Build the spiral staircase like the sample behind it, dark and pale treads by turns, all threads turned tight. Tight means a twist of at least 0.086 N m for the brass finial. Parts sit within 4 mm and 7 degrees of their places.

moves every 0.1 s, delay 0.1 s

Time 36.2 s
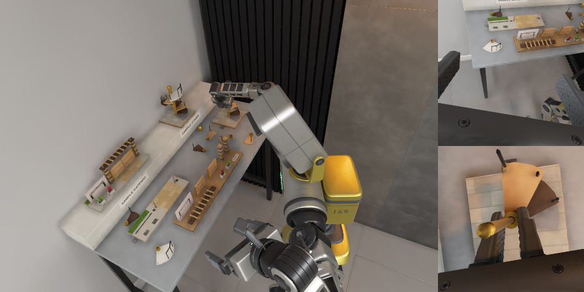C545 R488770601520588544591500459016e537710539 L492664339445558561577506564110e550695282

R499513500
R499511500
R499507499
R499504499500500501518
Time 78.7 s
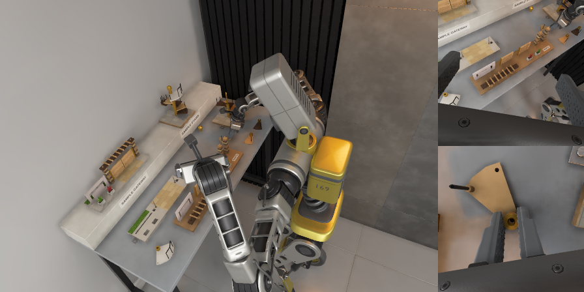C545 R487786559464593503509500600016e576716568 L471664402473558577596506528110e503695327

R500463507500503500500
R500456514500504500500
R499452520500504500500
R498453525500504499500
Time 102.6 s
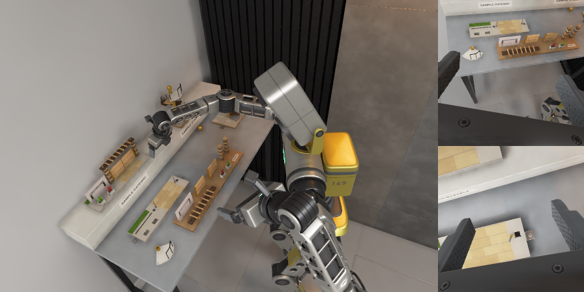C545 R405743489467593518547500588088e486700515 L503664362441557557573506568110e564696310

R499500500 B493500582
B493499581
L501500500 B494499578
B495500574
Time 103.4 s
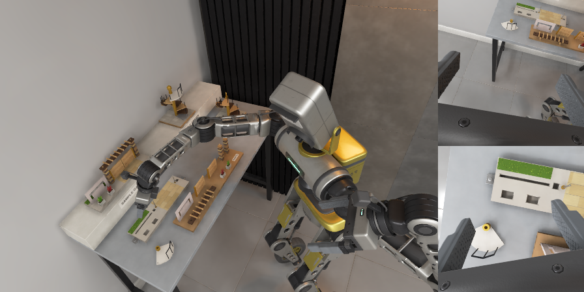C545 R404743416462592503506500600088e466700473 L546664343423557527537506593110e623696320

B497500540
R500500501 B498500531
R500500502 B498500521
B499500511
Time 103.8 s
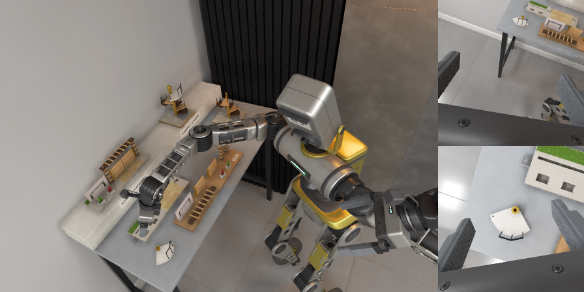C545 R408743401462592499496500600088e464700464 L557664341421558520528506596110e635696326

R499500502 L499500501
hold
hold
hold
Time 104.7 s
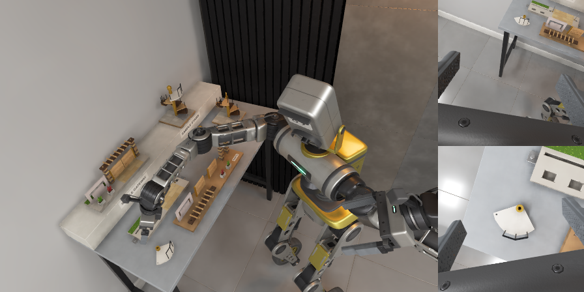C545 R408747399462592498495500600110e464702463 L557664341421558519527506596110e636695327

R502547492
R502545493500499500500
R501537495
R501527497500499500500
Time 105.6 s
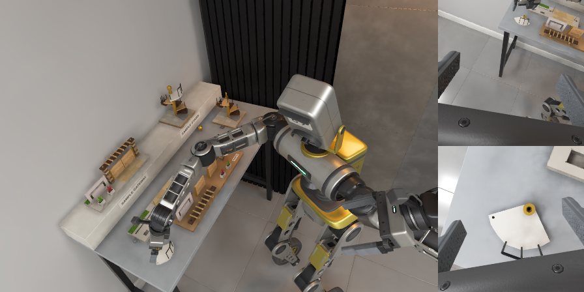C545 R409773395462593498492500600110e465715459 L557664341420558519527506596110e636695327

R496522514499503499460
R496529515499503500460
R498527510500502500466
R500522505
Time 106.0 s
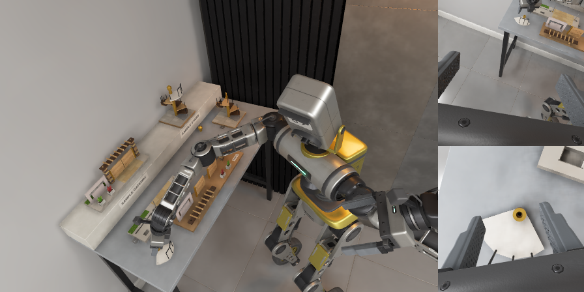C545 R408782400463593498496500600049e465720462 L557664341421558519527506596110e636695327

R500514501500501500500
R500507500
R500503500
hold
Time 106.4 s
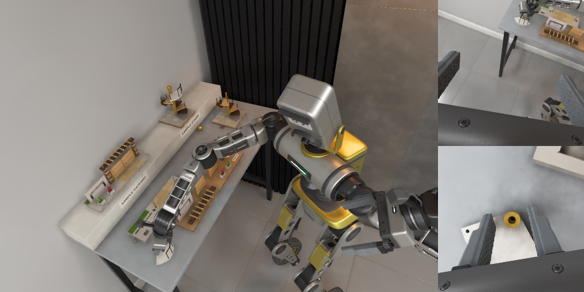C545 R408787401463593499497500600038e465722462 L557664341420558519527506596110e636695327

hold
R500500500500500500462
hold
hold
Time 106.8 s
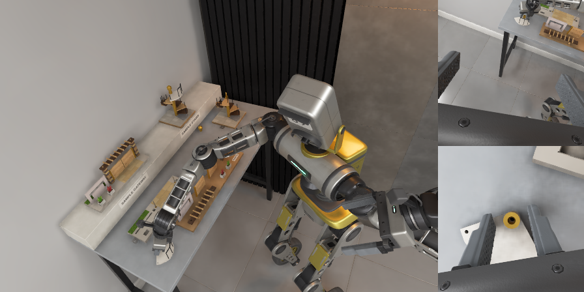C545 R408787401463593499497500600027e465722462 L557664341420558519527506596110e636695327

hold
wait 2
R500489500500497500500
R500478500500494500500
R500466499500489500500
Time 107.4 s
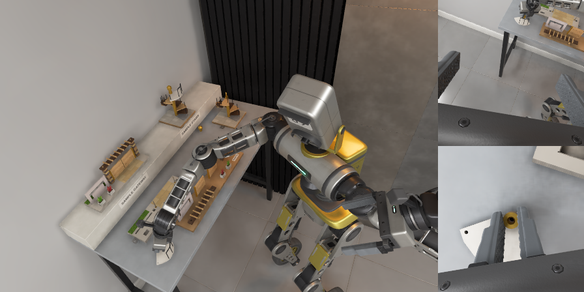C545 R408786401463593498496500600016e465721462 L557665341421558519527506596110e636695327

R500461499500484500500
R500457499500482500500
R501458499500481500500
R501458498500481500500
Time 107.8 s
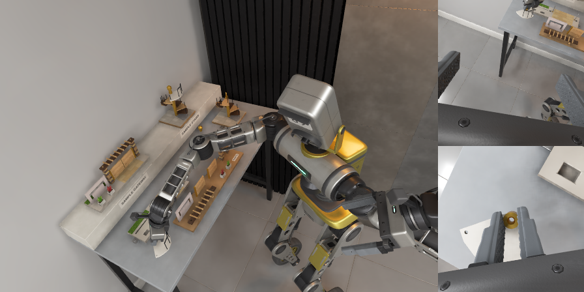C545 R408768401464593489472500596016e462712470 L557664341421558519527506596110e636695327

R501458498500482499500
R501458498500482499500
R501458498500482500500
R501458498500481500500
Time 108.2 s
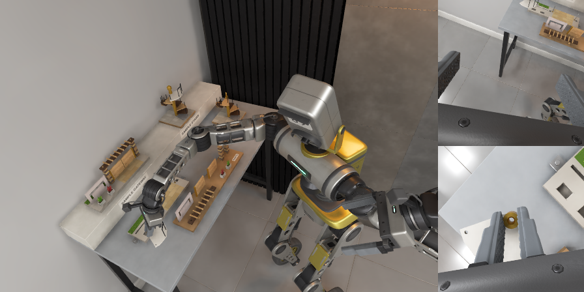C545 R408750400469593480447500585016e462704473 L557664341420558519527506596110e636695327

R501459498500482500500
R501463498500484500500
R501469498500486500500
R501482499500492500500
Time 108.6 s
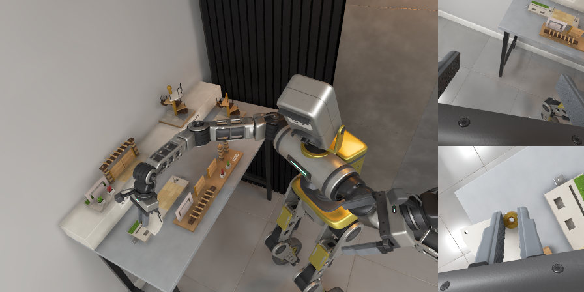C545 R409733399475593473427500568016e463698471 L557664341420558519527506596110e636695327

R500494500500497500500
hold
hold
B500500499
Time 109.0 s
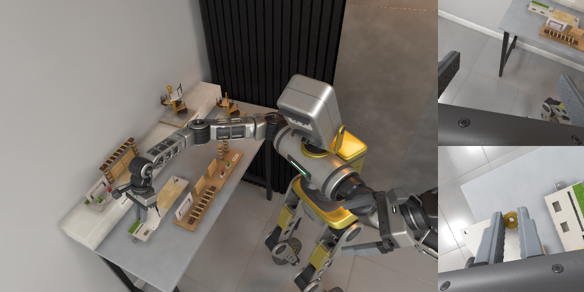C545 R409730399477593471424501565016e463697471 L557664341421558519527506596110e636695327

B501500494
B502500484
B503500472
R499501501 B503500461
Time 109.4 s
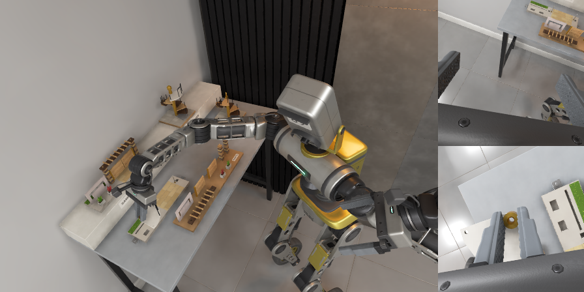C545 R408730402476593472425500566016e463697473 L555664341421557521529506595110e633695325

L499500501 B504500451
R500500502 B505500442
L499500500 B506499435
L499500500 B507499429
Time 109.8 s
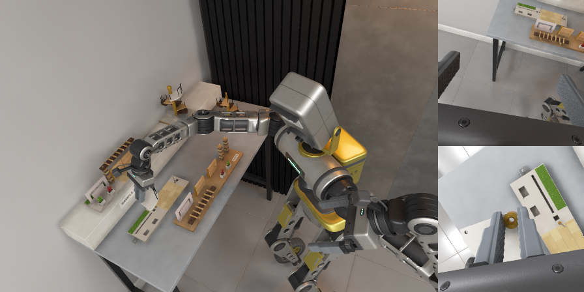C545 R403730425472593476435500576016e468697488 L539664344425558532542506590110e615695317

R500500501 B508500424
B508500421
B507499420
L500500501 B507499421
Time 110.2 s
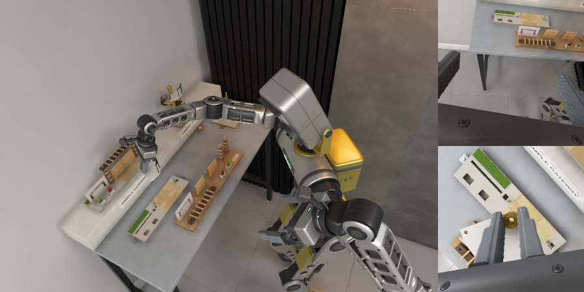C545 R401730463467593482453500589016e478697509 L516665353433558548561506579110e585695310

B507499423
B507500428
B506500434
B505500441
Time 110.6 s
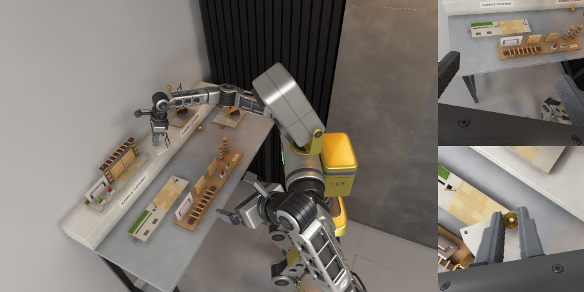C545 R408730501464593490475501597016e494697528 L495665368446558561578506563110e552695310

B505500450
B504500460
R499500499 L500500499 B503500471
R499499498 L501500498 B501500482
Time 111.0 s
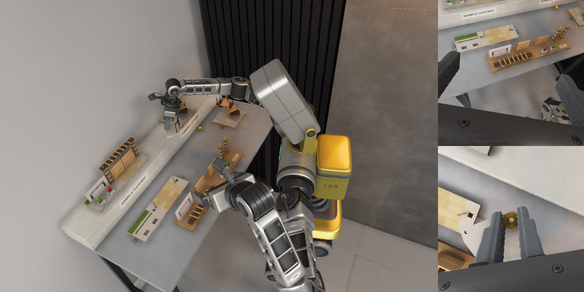C545 R417731525463593496490501600016e507697539 L483665380456558569586506550110e531695314

hold
R500499498
hold
hold
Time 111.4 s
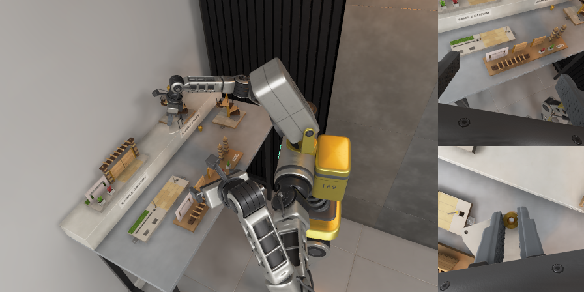C545 R420730529463593497493501600016e509697540 L481665382458558570588506547110e526696315

hold
R507500508
R514500517
R523501529
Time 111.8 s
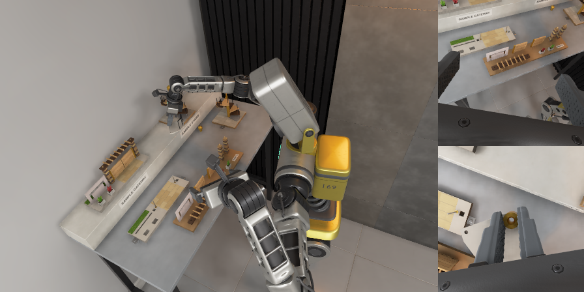C545 R422730531463593497493500600016e512698543 L481665382458558570588506547110e526696315

R529502535
R532502539500501500500
R532501540
R532501540
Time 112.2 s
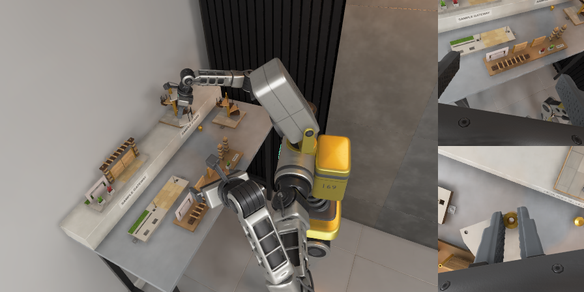C545 R432731543463593498494500600016e522699553 L481665382458558570588506547110e526696315

R532501540
R533502540500501499500
R533502540
R532501539
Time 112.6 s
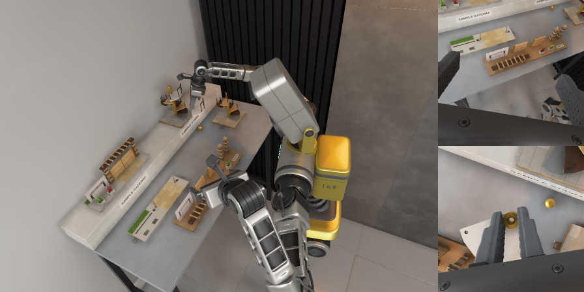C545 R446731560463593498495500600016e536701562 L481665382458558570588506547110e526696315

R532501540
R532501540500501500500
R532501540
R532501540
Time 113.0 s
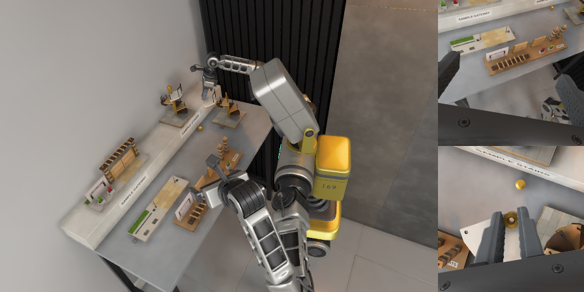C545 R462732579463593498496500600016e551704568 L481665382458558570588506547110e526696315

R532502540
R532502540
R532501539500501500500
R527500533
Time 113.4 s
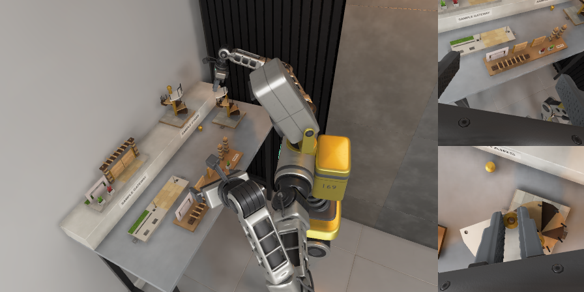C545 R477733596463593498496500600016e560705569 L481665382458558570588506547110e526696315

R520501525
R511501514
hold
hold
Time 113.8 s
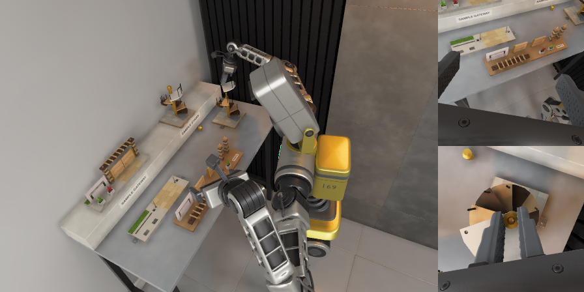C545 R484733605463593498497501600016e562705569 L481665382458558570588506547110e526696315

hold
hold
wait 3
R502502494
R504505489
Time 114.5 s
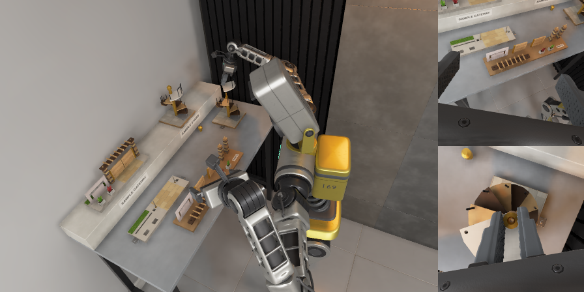C545 R484733605463593498497500600016e562705569 L481665382458558570588506547110e526696315

R506507488500501500500
R506508489
R504509493
R501510497
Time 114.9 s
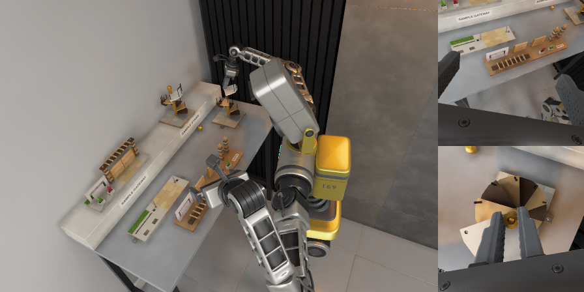C545 R486737600463593499497500600016e569706569 L481665382458558570588506547110e526696315

R500510500
R500509500
R500508500
R500507500
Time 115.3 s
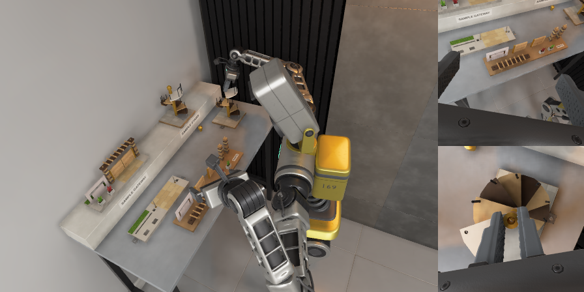C545 R486740600463593499497500600016e569707569 L481665382458558570588506547110e526696315

R500505500
hold
hold
hold
R500503500
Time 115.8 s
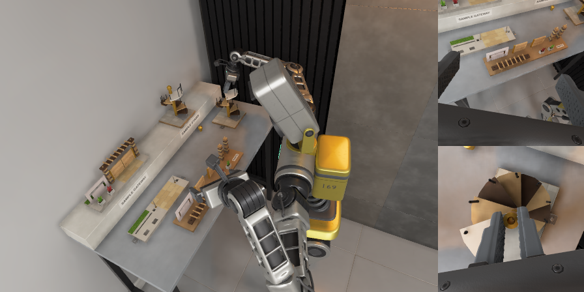C545 R486742600463593499497500600016e570707569 L481665382458558570588506547110e526696315

R501507500
R501509500
R500510500
R500509500
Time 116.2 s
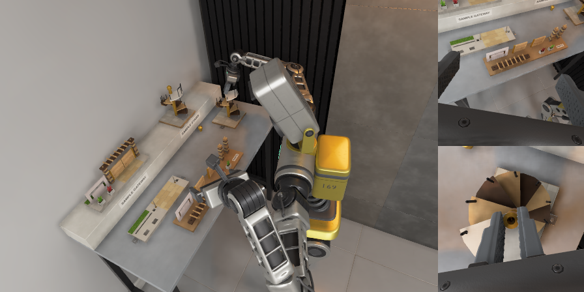C545 R486744600463593499498500600016e571708569 L481665382458558570588506547110e526696315

R500508500
R500506500
R500503500500500500518
hold
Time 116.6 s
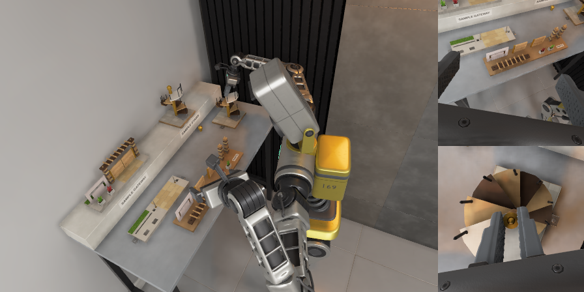C545 R486748600463593499497500600016e571708569 L481665382458558570588506547110e526696315

hold
hold
R500500500
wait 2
R500486500500501500500
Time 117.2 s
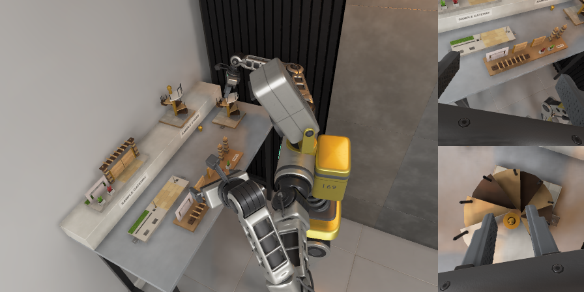C545 R486748600463593499497500600034e571708569 L481665382458558570588506547110e526696315

R499472498500502500500
R493466486500505501500
R485471474500507501500e492492499
R475486465500509501500e487494500
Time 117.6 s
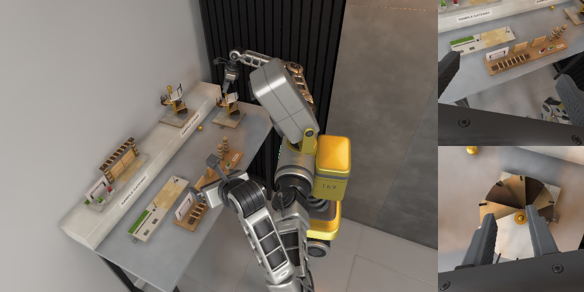C545 R484737596462592501503500600034e570707569 L481665382458558570588506547110e526696315

R467501464500509501500e481497499
R462514468500509501500
R459520475500509501500
R459526482500509501500
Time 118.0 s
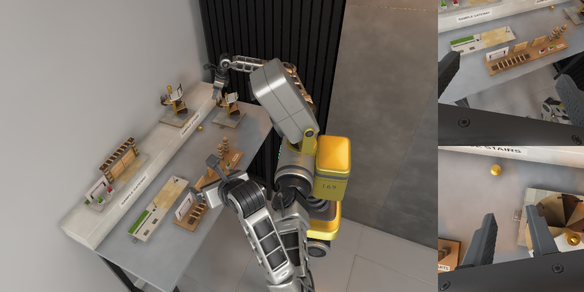C545 R467740581461592507518500598034e558706569 L481665382458558570588506547110e526695315

R460531488500509501517
R463536494501509501500
R467541498501509501500
R473545501500509502500
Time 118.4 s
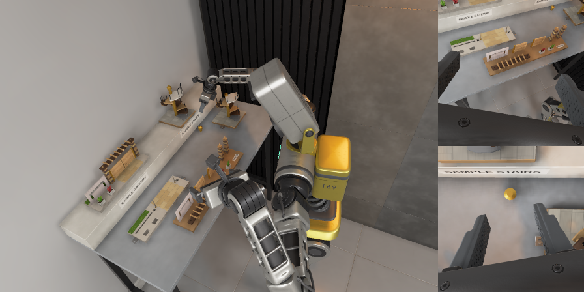C545 R451755578462592513531500595051e544710566 L481665382458558570588506547110e526695315

R480548503500509502500
R489544503501508501500
R495536502501507501500
R499520501
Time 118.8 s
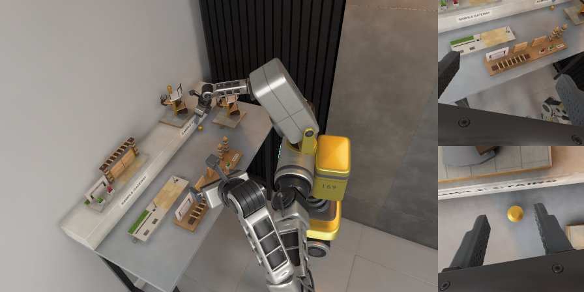C545 R445771579462591517541500591051e539715563 L481665382458558570588506547110e526695315

hold
R500500500
hold
R500501500500500500495
R500508500
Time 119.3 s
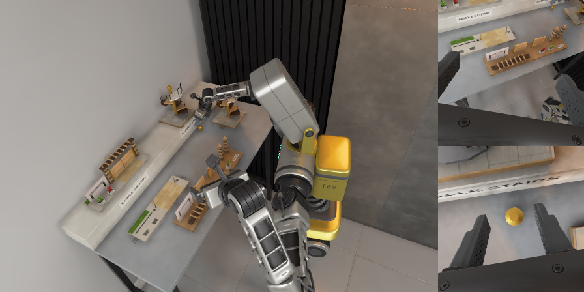C545 R445775579462591518543500590051e538717563 L481665382458558570588506547110e526695315

R501516501
R501520501
R500519501
R500516500
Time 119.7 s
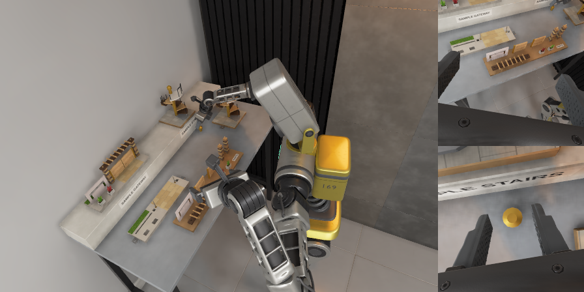C545 R446781579462591518543500590046e537720562 L481665382458558570588506547110e526695315

R500512500
R500507500
R500503500
hold
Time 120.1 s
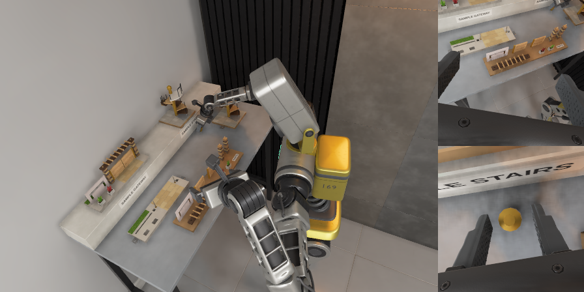C545 R446786579462591518543500590046e537721562 L481665382458558570588506547110e526695315

hold
R500500500500500500460
R500500500500500500460
R500500500500500500465
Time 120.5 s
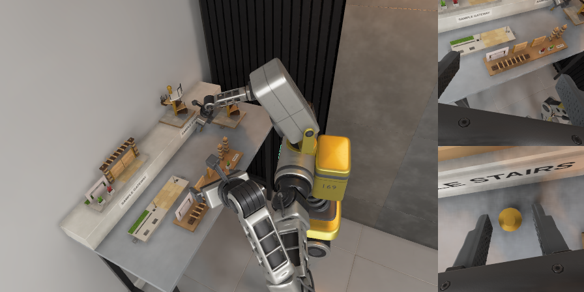C545 R446786579462591518543500590024e537721562 L481665382458558570588506547110e526695315

hold
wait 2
R500490500
R500478500
R501463501
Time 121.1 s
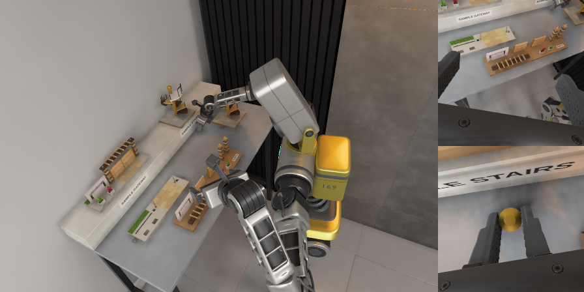C545 R446783579462591518543500590024e538720562 L481665382458558570588506547110e526695315

R504454502e507479506
R508450504
R512451506
R517454509
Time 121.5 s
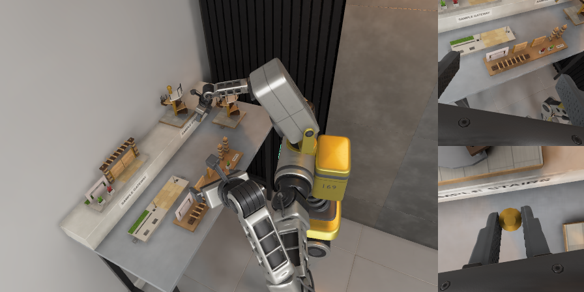C545 R448764580462591518543500590024e542712565 L481665382458558570588506547110e526695315

R523456512
R529462516
R534467518
R538473521
